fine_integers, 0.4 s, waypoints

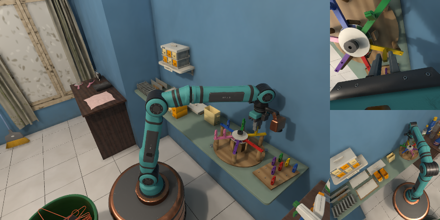R 741 108 1002, 1 -1 -100, 80 61 0, 19. Base. Camera 455 -783 1718, -22 81 -55, 98 19 -11
74134,10804,100199,13911,28085,-46,1913,0,0,0

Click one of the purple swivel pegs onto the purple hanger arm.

74708,7860,108199,13930,28114,-90,1913,14,-5,-1
